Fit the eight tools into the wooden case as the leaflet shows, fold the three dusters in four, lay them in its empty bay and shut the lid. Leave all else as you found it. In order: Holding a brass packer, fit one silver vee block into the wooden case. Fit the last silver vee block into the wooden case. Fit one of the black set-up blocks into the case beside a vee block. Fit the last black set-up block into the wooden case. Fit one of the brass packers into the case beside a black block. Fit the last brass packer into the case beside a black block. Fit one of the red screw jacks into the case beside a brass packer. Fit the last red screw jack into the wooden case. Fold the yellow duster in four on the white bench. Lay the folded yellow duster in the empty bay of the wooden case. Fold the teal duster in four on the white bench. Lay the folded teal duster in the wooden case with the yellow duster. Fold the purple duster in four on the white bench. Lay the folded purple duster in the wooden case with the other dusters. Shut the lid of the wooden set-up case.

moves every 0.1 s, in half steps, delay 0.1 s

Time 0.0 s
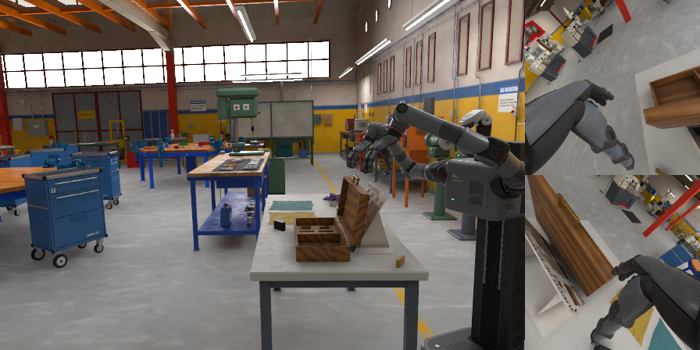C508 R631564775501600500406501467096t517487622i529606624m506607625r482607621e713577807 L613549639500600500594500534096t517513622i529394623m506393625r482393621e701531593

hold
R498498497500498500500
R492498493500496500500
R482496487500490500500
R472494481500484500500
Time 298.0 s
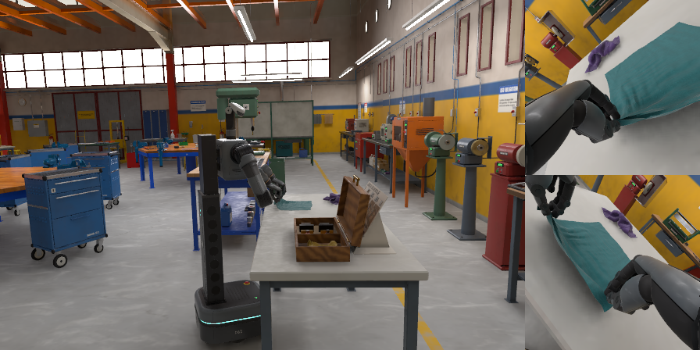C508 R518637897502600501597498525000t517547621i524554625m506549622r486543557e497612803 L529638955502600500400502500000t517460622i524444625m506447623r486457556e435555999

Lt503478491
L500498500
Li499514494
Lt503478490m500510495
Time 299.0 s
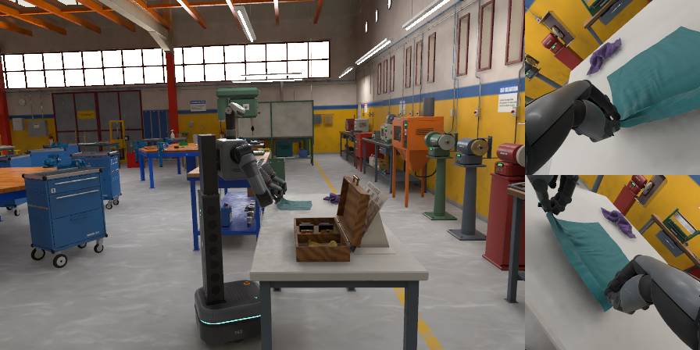C508 R519636896502600501597498525000t517547621i524554625m506549622r486543557e498612802 L531635954502600500400502500000t517459622i524445625m506447623r486457556e436554999

R532478492 L528482493
R535476493 L531480494
R535476493 L533478494
R536474494 L533478494
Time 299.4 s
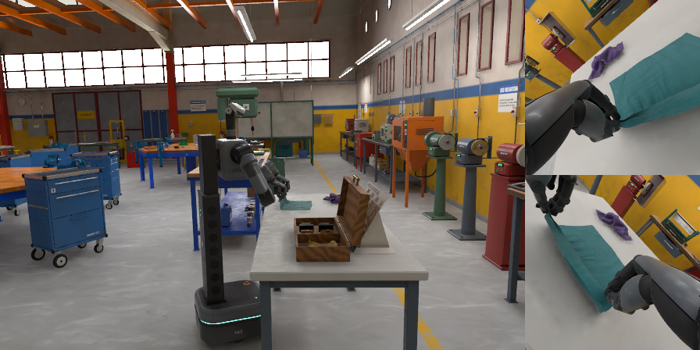C508 R527630895502600500597498525000t517547621i524554625m506549622r486543557e502610802 L538631953502600500400502500000t517459622i524445624m506447623r486457556e441555999

R538474493 L533478494
R538476493 L532482492
R538482493 L533484494
R538488493 L533490494
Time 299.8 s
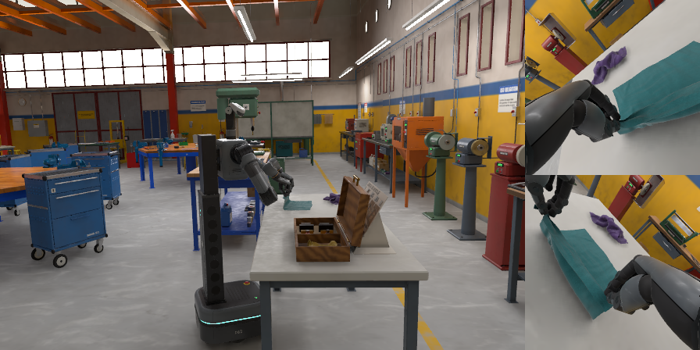C508 R534626893502600500597498525000t517547621i524554625m506549622r486543557e504608802 L544627951502600500400502500000t517459622i524445624m506447623r486457556e445557999

R538496493 L535496493
R538504493e514488489 L536504494
R541512493 L536510494
R542516495 L536514494
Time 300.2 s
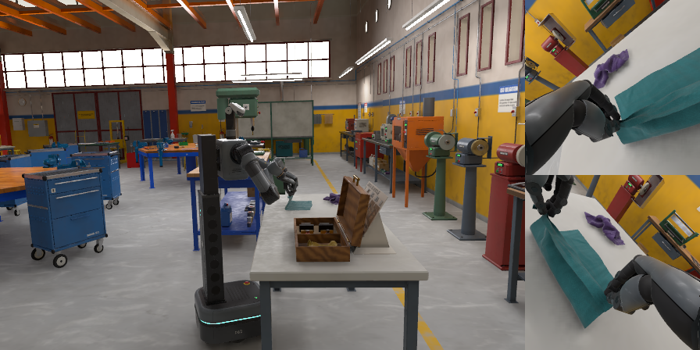C508 R543626892502600500597498525000t517547621i524554625m506549622r486543557e507606800 L552627950502600500400502500000t517459622i524445624m506447623r486457556e452560999

R542516495 L539516494e535514490
R539516494 L537516496e534514488
R538516493 L536514494
R536518494 L533516494
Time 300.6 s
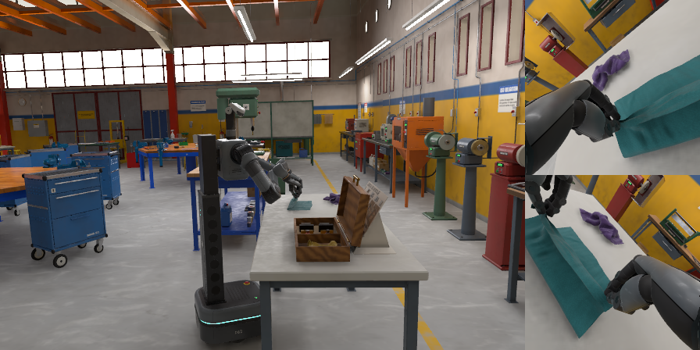C508 R552630891502600500597498525000t517547621i524554625m506549622r486543557e508605798 L560631949501600500400501500000t517459622i524445624m506447623r486457556e459564998

R532520495 L530518496
R530522496 L527520496
R527524496 L525520496
R525524496 L523520497
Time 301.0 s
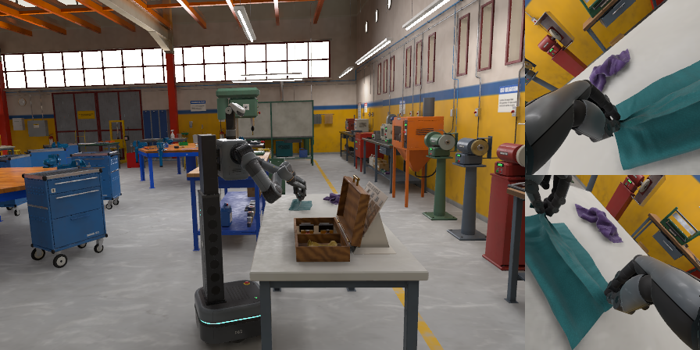C508 R559634890502600500597498525000t517547621i524554625m506549622r486543557e509604798 L567635948501600500400501500000t517459622i524445624m506447623r486457556e465568995

R525524496 L522522498
R526524497 L520522497
R524524498 L522522495
R523524497 L520520497
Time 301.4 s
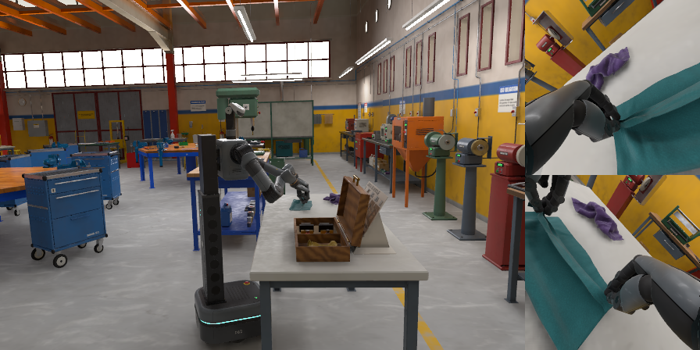C508 R564640889502600500597498525000t517547621i524554625m506549622r486543557e509603797 L571640947502600500400502500000t517459622i524445624m506447623r486457556e469571992

R520522497 L519518498
R517518496 L516514498
R512512498 L512510498
R507506499 L507506499
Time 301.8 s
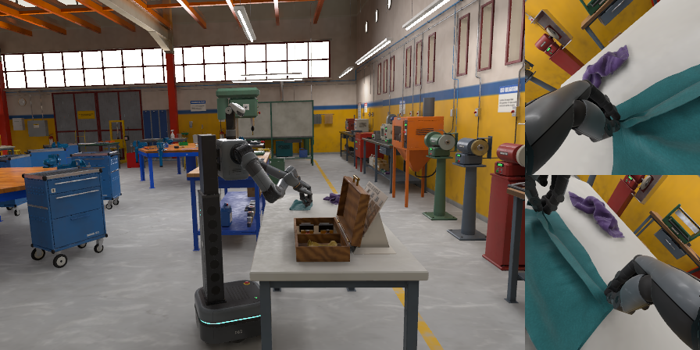C508 R568644888502600500597498525000t517547621i524554625m506549622r486543557e510603798 L576643947502600500400502500000t517459622i524445624m506447623r486457556e472574989

hold
hold
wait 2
R500502500 L496500501
L493500501
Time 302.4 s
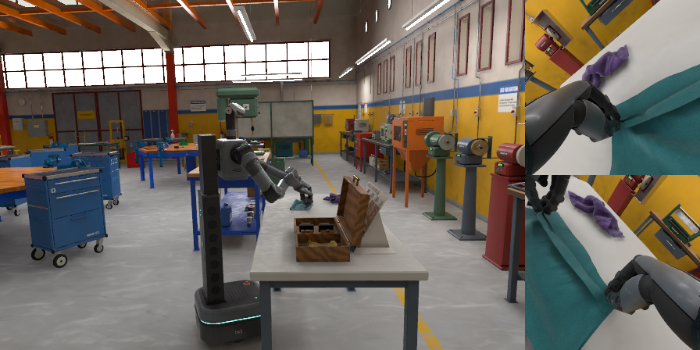C508 R569644888502600500597498525000t517547621i524554625m506549622r486543557e510603798 L576644947502600500400502500000t517459622i524445624m506447623r486457556e473574989

L487502500
R499502498t503516492 L484502500i499513495m500509495
Rt502505497i500494497m500502499r500499502 L486502501t502489495i500504498m500501498r500501502
Rt500483502i501511500m500516502r500498506 L488500502t500510500i501487500m500485501r500501505
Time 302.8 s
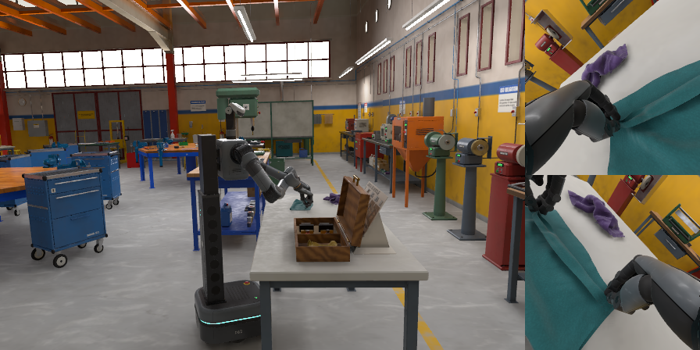C508 R569645888502600500597498525000t517547621i524554625m506549622r486543557e510604798 L573644947502600500400502500000t517459622i524445625m506447623r486457556e470575990

Rt500468503i502522500m500528503r500499507 L493500501t500525501i502479500m500479501r500500507
R498498501t499468503i502525500m500524503r500500507 L497498500t500530502i502478501m500476502r500500507
Ri502517500m500517501r500499505 Lt500520501i501484500r500501505
Rr500499503 Li501493500m500492500r500502504
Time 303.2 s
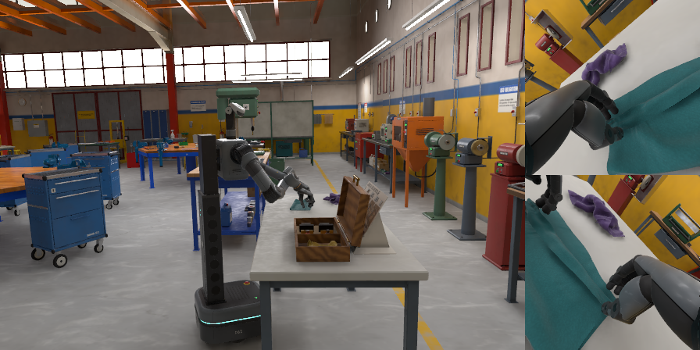C508 R569645888502600500597498525034t517522624i526573625m506573625r487541564e510604798 L572644947502600500400502500035t517478623i526427625m506428624r487458563e470574991

R497498500 L497498500r500501502
hold
R499498498
R499498498 L500498500
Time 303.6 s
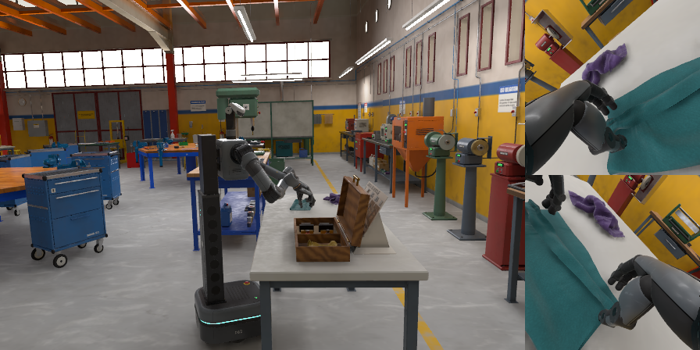C508 R568645888502600500597498525050t516514623i527580625m506580625r487540567e510604798 L572644947502600500400502500051t517487623i527420625m506420625r487460567e469574991

hold
R498498501 L500496500
hold
R498496501
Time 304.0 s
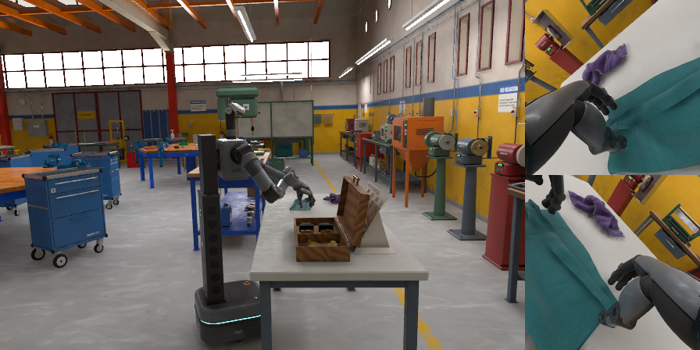C508 R568644888502600500597498525050t516514623i527580625m506580625r487540567e509604798 L572643947502600500400502500051t517487623i527420625m506420625r487460567e469574991

R497498500e506496495 L499498498
Re505496496 Le502494503
R499498498
L498498501
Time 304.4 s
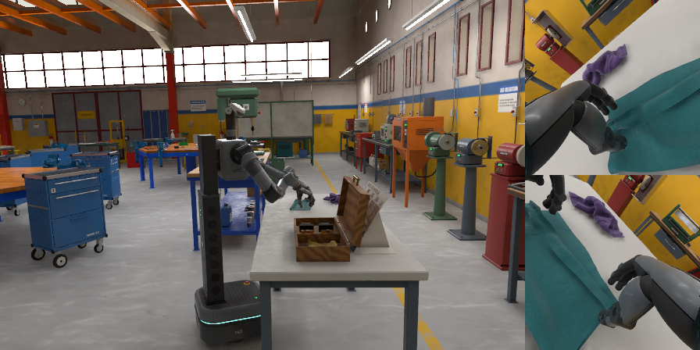C508 R568644888502600500597498525050t516514623i527580625m506580625r487540567e510603797 L571643947502600500400502500051t517487623i527420625m506420625r487460567e469574991

R497498500
L498498501
hold
hold
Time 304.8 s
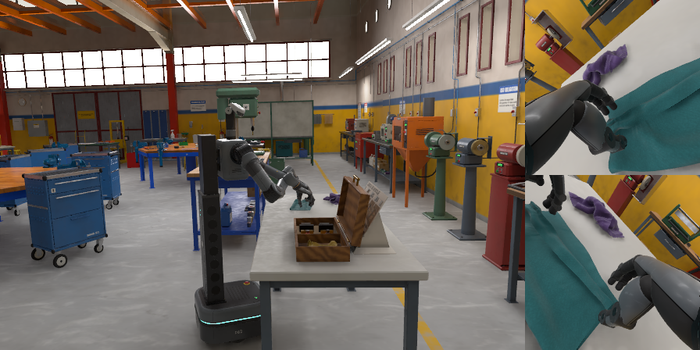C508 R567643888502600500597498525050t516514623i527580625m506580625r487540567e510603797 L571643947502600500400502500051t517487623i527420625m506420625r487460567e469573991

hold
R498500501500500497500 L498500501500500497500
R498504504502502493500 L498504501501500494500
R498508507503504490500 L497508502501500489500
R498510507503504488500 L497510502500500484500
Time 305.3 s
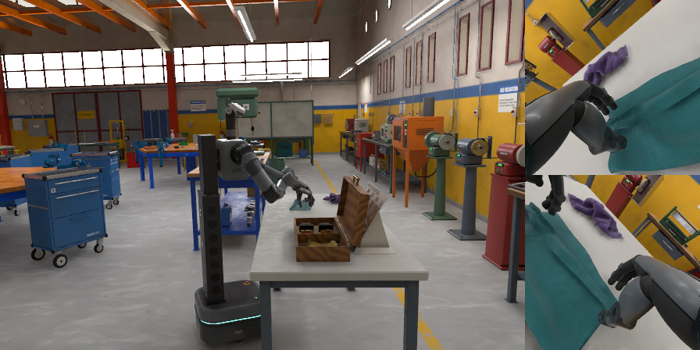C508 R567644889506600501597494523050t516514623i527580625m506580625r487540567e509604797 L571644947506600500400506500051t517487623i527420625m506420625r487460567e467575992

R502508506503502488500 L501508502500500487500
R508506507504502489500 L508506501500500490500
R515504503 L517502496
R520502499 L522502495
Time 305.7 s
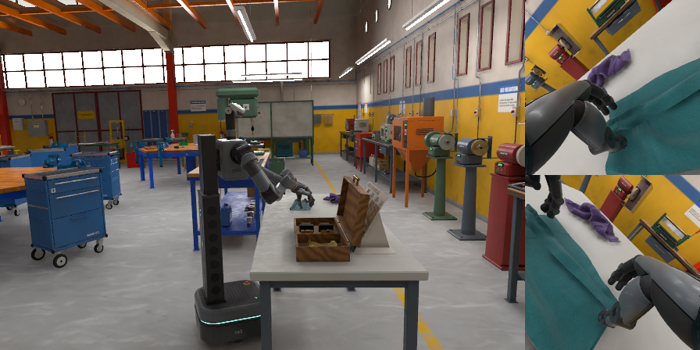C508 R568646890513599503597486522050t516514623i527580625m506580625r487540567e508605798 L572645948514599500401514500051t517487623i527420625m506420625r487460567e465578991

R523500500 L527500496
R523498500 L527500496
R521498501 L526498494
R520498499 L525498496
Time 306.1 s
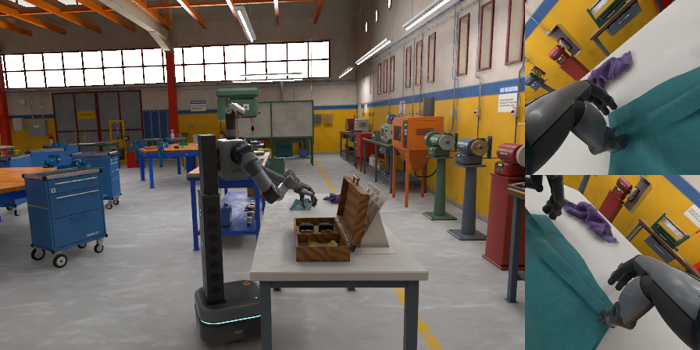C508 R573646890513599503597486521050t516514623i527580625m506580625r487540567e509605799 L578645947514599500401514500051t517487623i527420625m506420625r487460567e469579989

R520498502 L524498491
R519498505 L520500489
R516498510 L519498485
R514498512 L516496482
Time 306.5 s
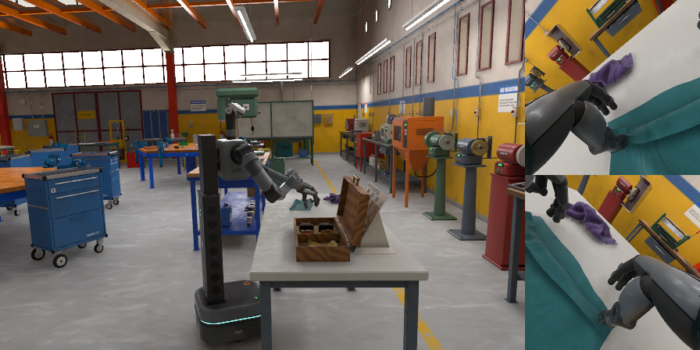C508 R578646891513599503597486521050t516514623i527580625m506580625r487540567e511604800 L583645945513599500401513500051t517487623i527420625m506420625r487460567e473579986

R514496512 L517496479
R517494509 L518498481
R521492507e516490508 L524494486e523496487
R522490503t500504501i500497500m500497500 L527490492t500496500i500503500m500503500e524490488
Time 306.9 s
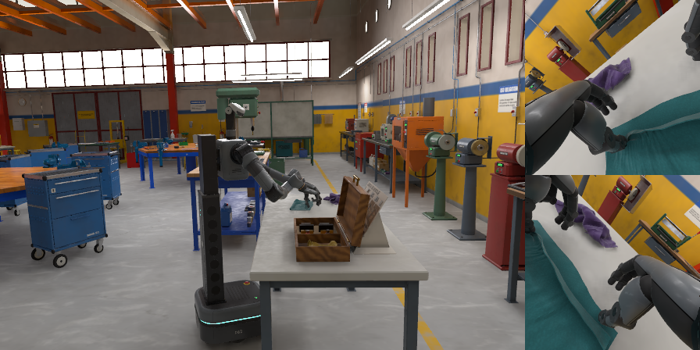C508 R582644893513599503597486521050t516514623i527580625m506580625r487540567e514603804 L588644940514599500401514500051t517487623i527420625m506420625r487460567e479580982

R514484499498498501500t500506500i500495499m500495499 L517482496500502500500t500494500i500505500m500508500
R502476496498494501500i500495500m500494500 L507474502500506503500m500507500
R483464495498488504500t500505500i500495500m500495500 L487464510501512504500t500496500i500505500m500505500
R471456495497484505500t500504500i500495500m500495500 L474456513501516504500t500496500i500505500m500504500
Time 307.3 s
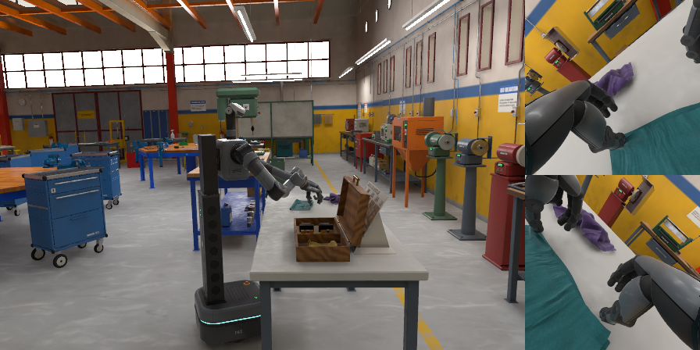C508 R582640893511599503596488526038t517519624i526575625m506574625r487540567e516601802 L589639941512599500401512504039t517481623i526425625m506427625r487460567e481575984

R462452494498484507500i500495500m500496500 L467452516501516507500i500505500
R461452496498484507500t500503500i500498500 L467450516499516508500t500497500
R461454496498482507500t501511498i500494499m500494499r500500498 L467454513501516507500t500498500m500502500
R463456496498484507500t500502500i500498500m500499500r500501500 L470456514501516507500t501489498i500506499m500506498r500500498
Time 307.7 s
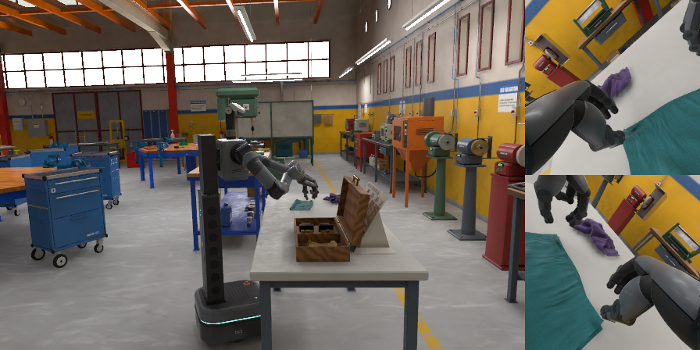C508 R575631892507600502593493536031t517523624i526571625m506570625r487540567e517599798 L583630944508600499401508515032t517478623i526430625m506430625r487460567e477568989

R471464495498488507500t500499500i500501500m500501500r500500501 L476464512501514507500t500499500i500501500m500501500r500501500
R480476498498492504500i500502501r500500501e510486490 L483474508499510506500i500499500m500498500r500500501
R490488500498494501500i500501500e508490494 L491490505t499504501r500500501
Le501488502
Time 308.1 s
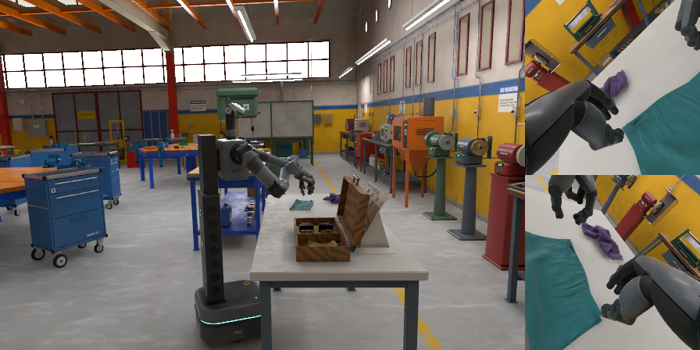C508 R569624891504600502590496544029t517524623i526570625m506570625r487540567e518596795 L578623946504600499403504524028t517476623i526431625m506431624r487460567e474560994

L500500500
hold
Rt500498500i500503500m500502500 Lt500503500i500497500m500498500
R498500504500498500500 L500500500500504500500t500504500i500496500m500496500
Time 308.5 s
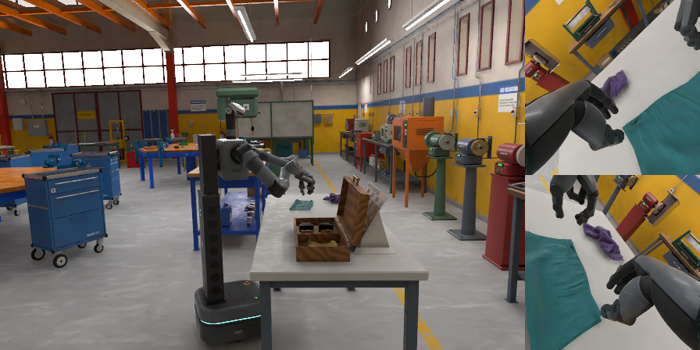C508 R569624891503600501589496545029t517524623i526570625m506570625r487540567e518595795 L578623946503600499403504524030t517477624i526430625m506430624r487460567e474558994

R496500508500496500500t500498500i500502500 L502500499500508500500
R495500517499492498500 L502500499502516499500
R493500523497488500500 L502502499500522500500
R488502530497484500500 L503504500501528502500
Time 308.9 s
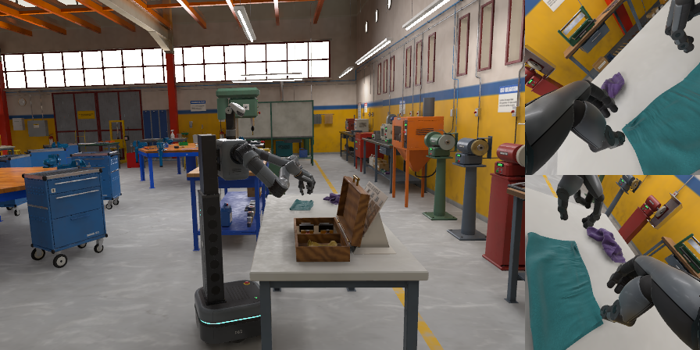C508 R569624894504600501587496549034t517522623i526572625m506572625r487540567e519595796 L578623946504600499405504532038t517480624i526426625m506426624r487460567e474557994

R486502534499480498500 L504504499501532502500
R486502534498480497500 L505502496500534500500
R486500534496480498500 L503504498500534500500
R486500537497480500500 L503504498500536500500
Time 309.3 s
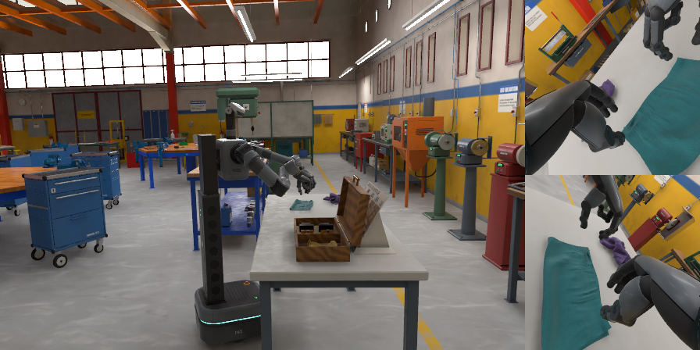C508 R566624901505600499579496561034t517522623i526572625m506572625r487540567e521595800 L579624945503600498415503553038t517480624i526426625m506426624r487460567e477555993

R486502537499480498500 L502504499501536502500
R487502536498482497500 L503502498501534502500
R486502534496482498500 L502502496500534500500
R487500536497480500500 L503504498500534500500
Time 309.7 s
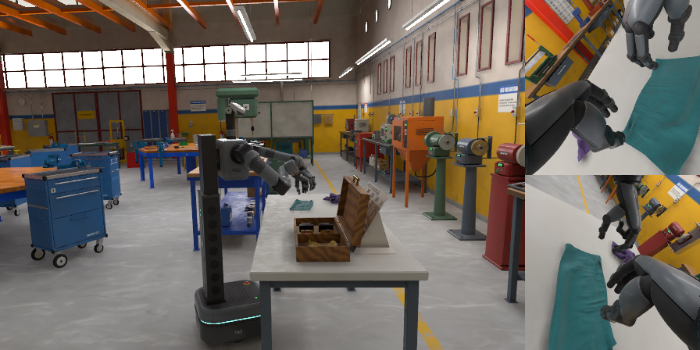C508 R563624909507600498570497571034t517522623i526572625m506572625r487540567e524594804 L580625945502600498432503573038t517480624i526426625m506426624r487460567e481556990

R486502534499480498500 L503504498500534500500
R486500534499480498500 L503504498500536500500
R486502534499480498500 L503504498503536500500
R487502536498480497500 L503504498503534500500
